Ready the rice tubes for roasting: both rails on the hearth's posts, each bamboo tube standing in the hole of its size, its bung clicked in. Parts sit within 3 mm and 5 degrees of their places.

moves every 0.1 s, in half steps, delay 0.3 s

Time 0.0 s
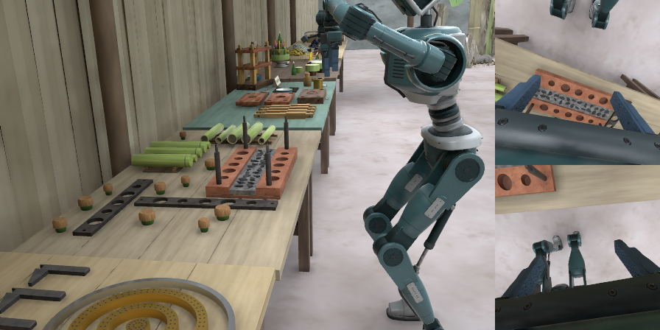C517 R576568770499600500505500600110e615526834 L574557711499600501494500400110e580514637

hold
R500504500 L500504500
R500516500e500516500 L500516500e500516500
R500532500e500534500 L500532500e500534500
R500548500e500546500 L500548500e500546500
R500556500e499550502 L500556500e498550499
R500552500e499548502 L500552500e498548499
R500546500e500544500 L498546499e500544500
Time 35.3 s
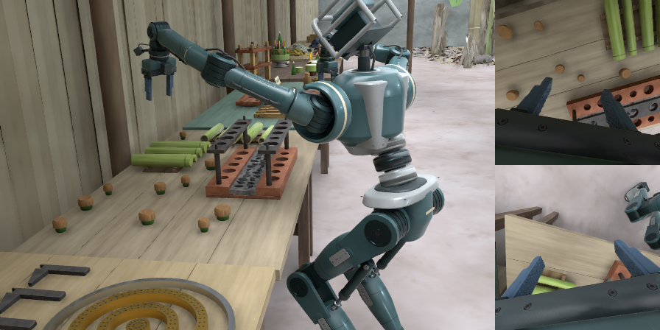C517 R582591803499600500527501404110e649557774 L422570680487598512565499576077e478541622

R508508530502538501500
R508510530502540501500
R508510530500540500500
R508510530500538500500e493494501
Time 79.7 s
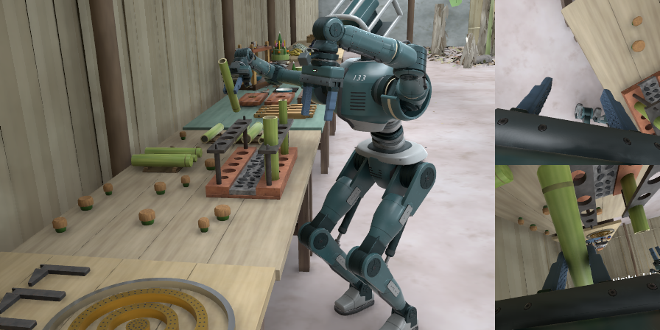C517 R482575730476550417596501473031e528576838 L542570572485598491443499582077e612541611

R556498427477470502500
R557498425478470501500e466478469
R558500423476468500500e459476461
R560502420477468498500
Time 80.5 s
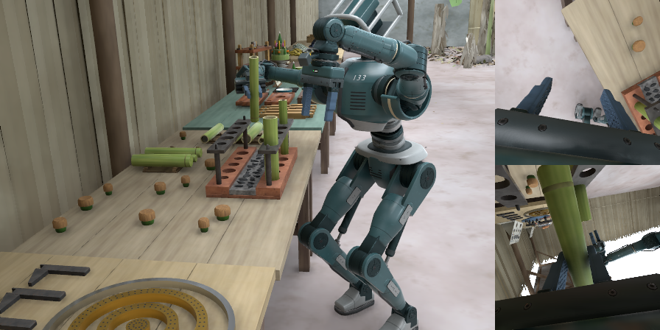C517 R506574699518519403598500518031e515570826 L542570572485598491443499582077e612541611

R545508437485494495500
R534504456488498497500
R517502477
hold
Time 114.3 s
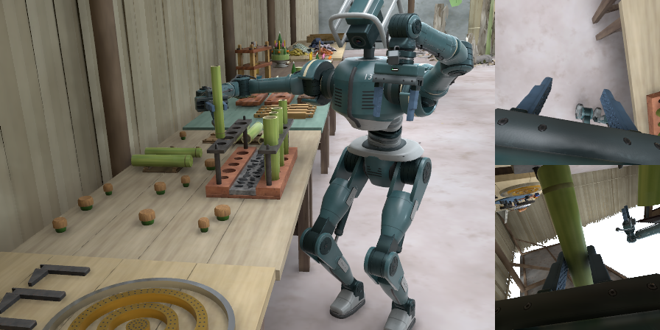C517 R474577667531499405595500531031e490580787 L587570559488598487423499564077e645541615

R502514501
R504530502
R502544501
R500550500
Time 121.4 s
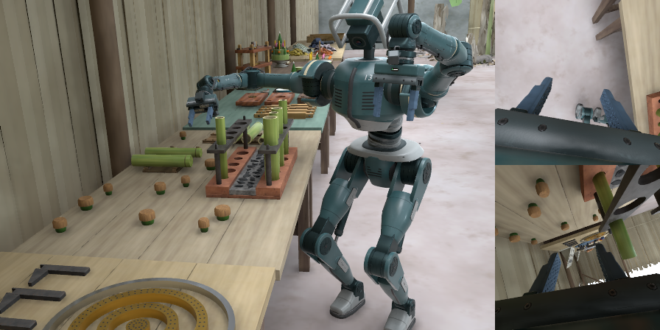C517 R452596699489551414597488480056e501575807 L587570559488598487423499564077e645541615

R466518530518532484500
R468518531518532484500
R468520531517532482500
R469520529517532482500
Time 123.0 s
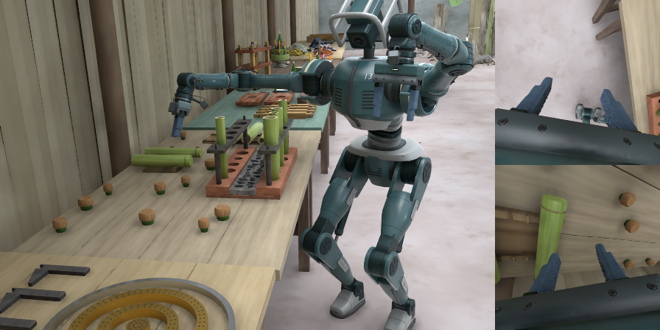C517 R426613723475591466533475409056e493574794 L587570559488598487424499564077e646540615

R471534528502530477500
R474532527499528479500
R474530527498528481500
R478524523498522486500
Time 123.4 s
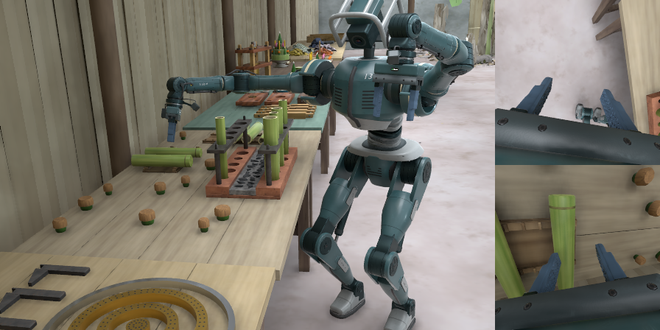C517 R420620729485595473503473404056e490575787 L587570559488598487424499564077e646540615

R484518515498514490500
R491510509498508495500
hold
R500500500
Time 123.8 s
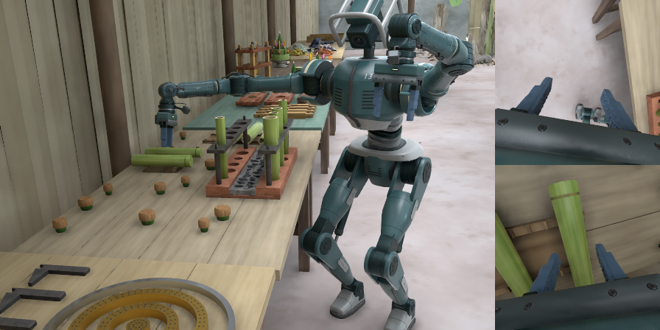C517 R415626734493596474483473405056e487577779 L587570559488598487424499564077e646540615

hold
R500502500
R500516496503498499500
R498530490
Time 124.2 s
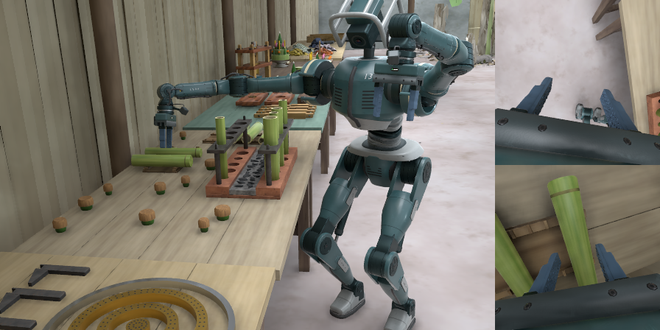C517 R414627735494596473481472406056e487577778 L587570559488598487423499564077e646540615

R497540488
R498544490
R499544488
R496544489
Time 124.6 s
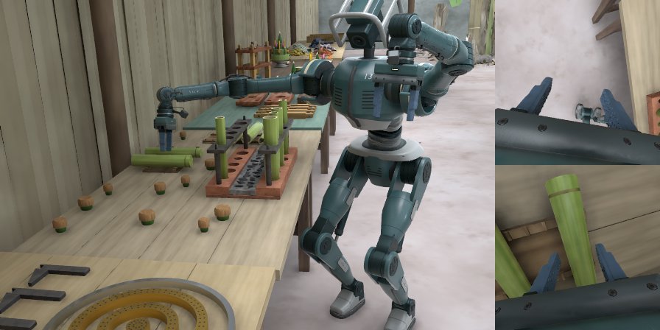C517 R414631733495596474481474405056e487578776 L587570559488598487423499564077e646540615

R498536490
R499528493
R499514497
hold
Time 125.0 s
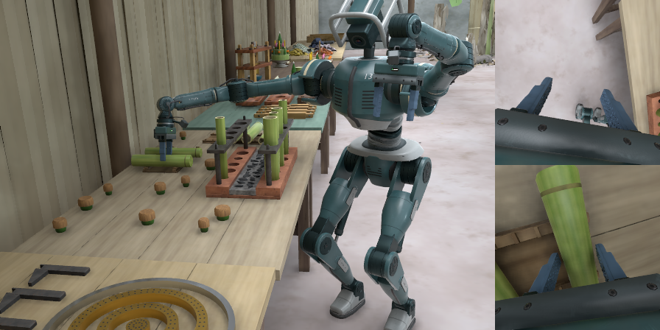C517 R413640731495596474481474405056e486582773 L587570559488598487424499564077e646540615

hold
hold
R500500500
R500500500500500500460
R500500500500500500460
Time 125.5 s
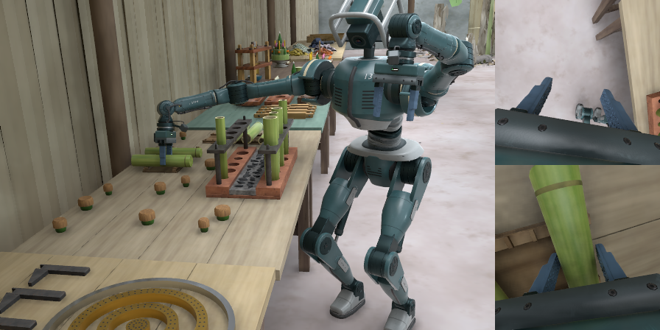C517 R413643730495596474481474405056e486583771 L587570559488598487424499564077e646540615

R500500500500500500460
R500500500500500500490
R500498500500500500490
R500480504502500501490
R502460510501498503500
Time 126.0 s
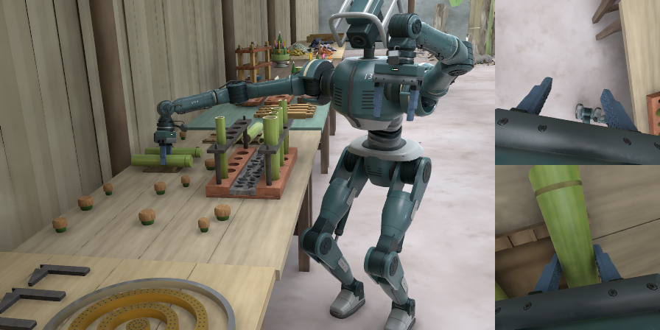C517 R413643730495596474481474405047e486583771 L587570559488598487424499564077e646540615

R504440511500488509500
R506432510501478516500
R508430502501470522500
R511432496500468524500
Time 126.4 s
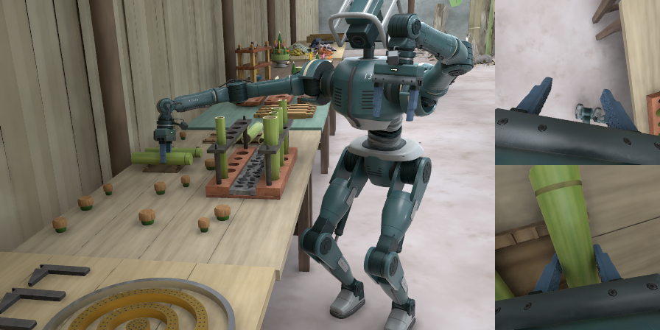C517 R413641731494597475482474405047e486582773 L587570559488598487424499564077e646540615

R513436491500468524500
R515440487500470524500
R517444483498470523500
R516444479496468522500
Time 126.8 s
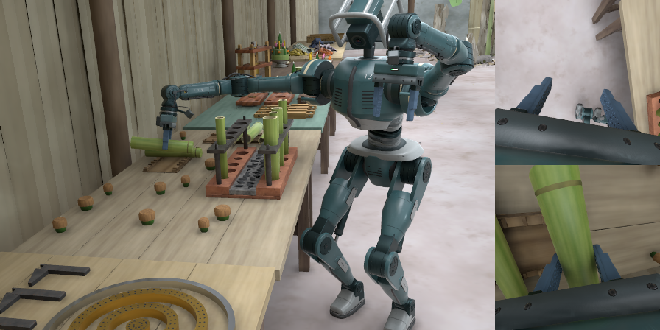C517 R415626732485595474504474404047e489577784 L587570559488598487423499564077e646540615

R517446477494468522500
R519450478492468521500
R520452476490468522500
R521452474490468522500
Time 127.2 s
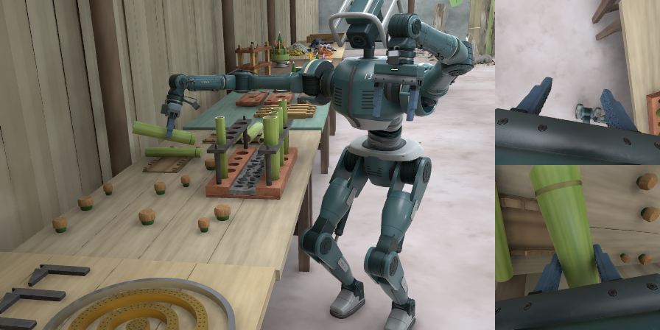C517 R418614729475592468530476408047e491575791 L587570559488598487424499564077e646540615

R524454473490470522500
R524456472488468521500
R524458472486468520500
R525458470484468519500
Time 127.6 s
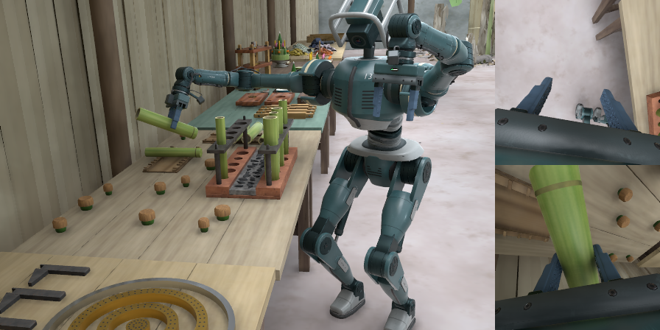C517 R422605724470585457554477419047e494574797 L587570559488598487424499564077e646540615

R528458469485470517500
R530462470483468517500
R530464470482468516500
R531464468482468516500
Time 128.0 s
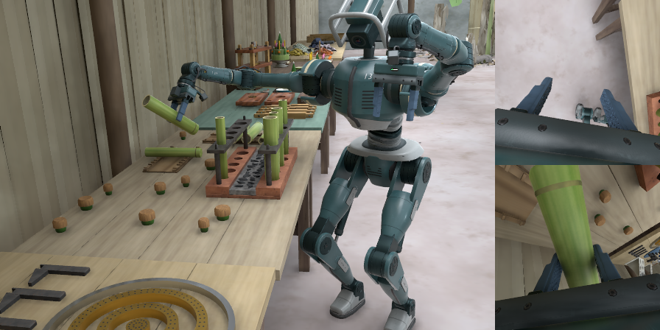C517 R427596718470576442574480436047e496574801 L587570559488598487424499564077e646540615

R533464467482470516500
R535466468481470513500
R537468469479468512500
R539470468478468509500
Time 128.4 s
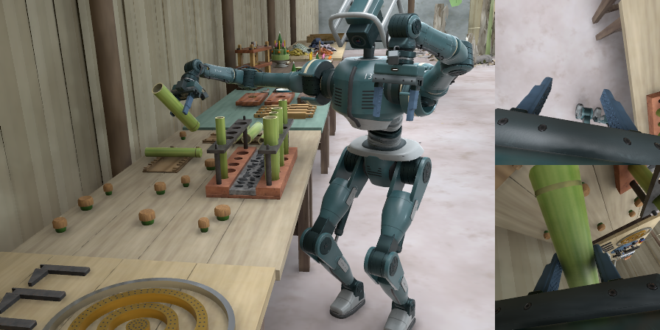C517 R434589712476564427589483457047e498574803 L587570559488598487424499564077e646540615

R540474466478468509500
R542474467478468509500
R545476466477468507500
R548478468476468504500
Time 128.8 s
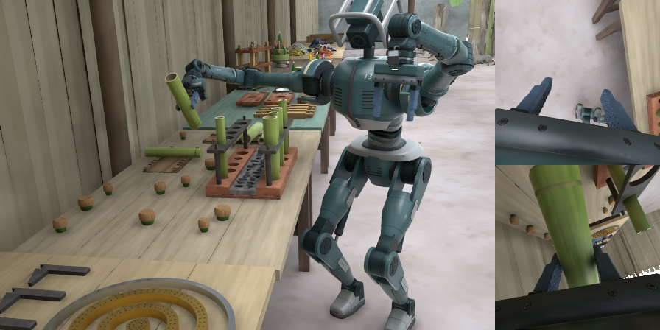C517 R441582705489551415597487480047e498574804 L587570559488598487423499564077e646540615

R550482468476468504500
R552484469477468502500
R554488470477468502500e492502485 Le499500502
R557492472476468500500
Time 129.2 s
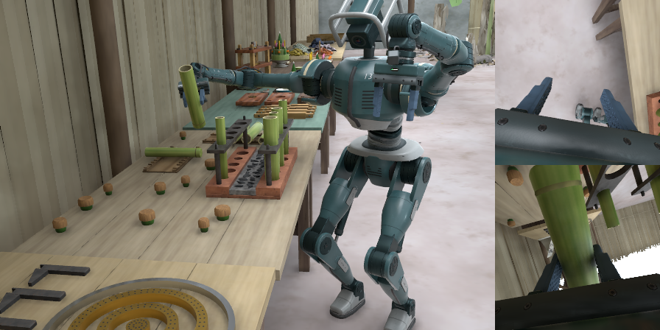C517 R449578699505538408600491501047e497575802 L587570559488598487424499564077e646540615

R561494473476468500500
R563500474477468498500
R562502476478470496500
R560504480480474495500
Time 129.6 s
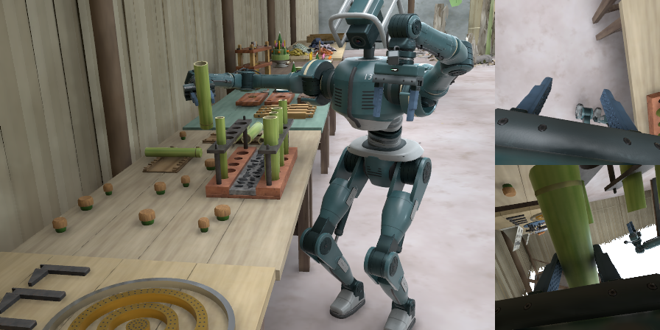C517 R462575692529521406596496528047e495576799 L587570559488598487423499564077e645540615

R552506484485478495500
R539506492488484497500
R520504496
R507500499498496499500
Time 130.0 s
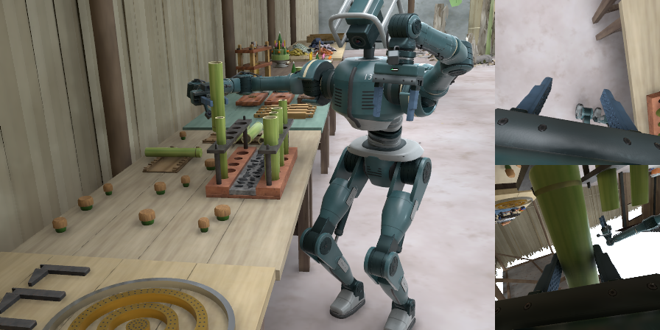C517 R475576687548505413588499548047e493579795 L587570559488598487423499564077e645540615

hold
hold
R499510502
R498526504497502501500
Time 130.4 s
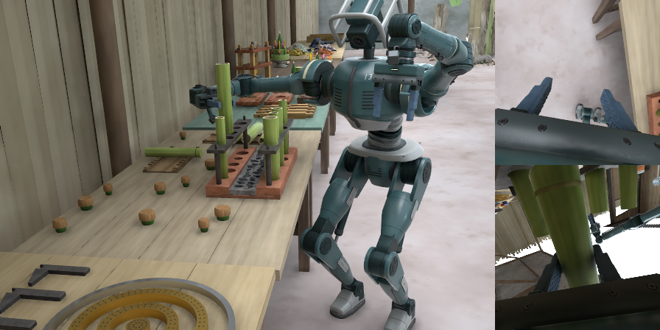C517 R480577686555500416584501555047e493580794 L587570559488598487424499564077e645540615

R498542504
R499550502
R500558500502498501500
R500568500
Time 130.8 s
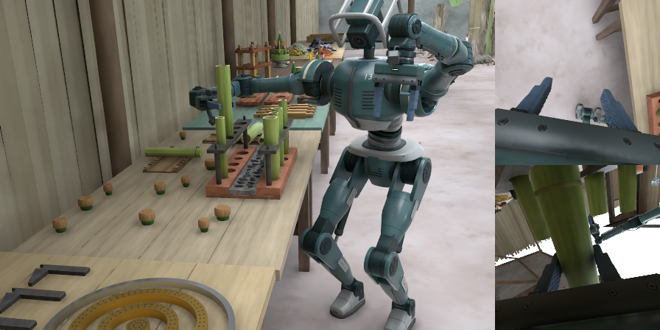C517 R480580686555500416584501555047e493581794 L587570559488598487423499564077e645540615

R499556497504500500500
hold
R500512500
R500508500504500502500
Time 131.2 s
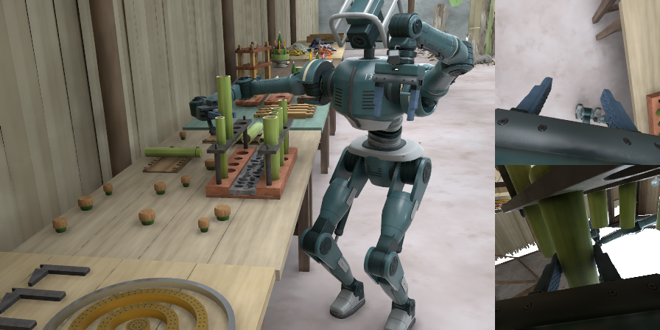C517 R480590686555499417583502555047e493583793 L587570559488598487423499564077e645540615

hold
hold
R500508500502500501513
hold
